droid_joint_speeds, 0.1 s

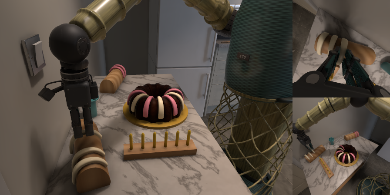R joints 116 -7 27 56 -24 -64 39, 945 64 137, 1 0 -100, -16 -99 0, 18. Torso joints 662. Base. Camera 1012 528 462, -45 -77 -46, -87 49 2

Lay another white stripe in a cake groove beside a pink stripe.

[0.30, 0.12, 0.11, 0.19, -0.03, -0.18, 0.16, 0.88, 0.001, 0.000, 0.000, 0.00]
